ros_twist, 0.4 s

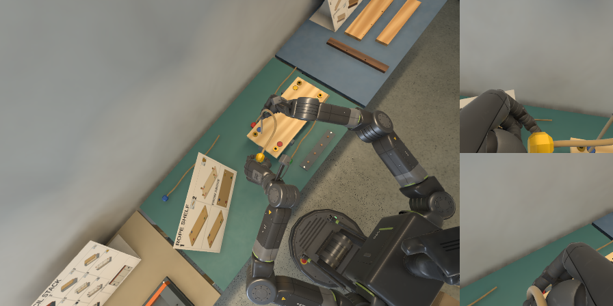R 677 -127 1263, 35 52 -78, 69 -71 -15, 0, tips 15 37 126, 16 54 126, 6 45 63, -10 43 56, -22 42 51. L 568 31 1293, 27 -58 -77, -91 -42 0, 13, tips 15 -27 124, 15 -65 125, 7 -45 62, -10 -43 56, -22 -42 51. Base. Camera 391 232 2162, 30 -16 -94, -75 -64 -13

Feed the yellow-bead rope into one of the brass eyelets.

right_twist: {linear: {x: 0.001, y: -0.004, z: -0.001}, angular: {x: 0.01, y: 0.01, z: 0.00}}
right_gripper: {position: 0.000}
right_thumb: {thumb_x: 0.000, thumb_y: 0.000, thumb_z: 0.000}
right_index: {index_x: 0.000, index_y: 0.000, index_z: 0.000}
right_middle: {middle_x: 0.000, middle_y: 0.000, middle_z: 0.000}
right_ring: {ring_x: 0.000, ring_y: 0.000, ring_z: 0.000}
right_little: {little_x: 0.000, little_y: 0.000, little_z: 0.000}
left_twist: {linear: {x: 0.003, y: -0.004, z: -0.001}, angular: {x: 0.00, y: 0.00, z: 0.00}}
left_gripper: {position: 0.000}
left_thumb: {thumb_x: 0.000, thumb_y: 0.000, thumb_z: 0.000}
left_index: {index_x: 0.000, index_y: 0.000, index_z: 0.000}
left_middle: {middle_x: 0.000, middle_y: 0.000, middle_z: 0.000}
left_ring: {ring_x: 0.000, ring_y: 0.000, ring_z: 0.000}
left_little: {little_x: 0.000, little_y: 0.000, little_z: 0.000}
cmd_vel: {linear: {x: 0.099, y: -0.155}, angular: {z: -0.236}}
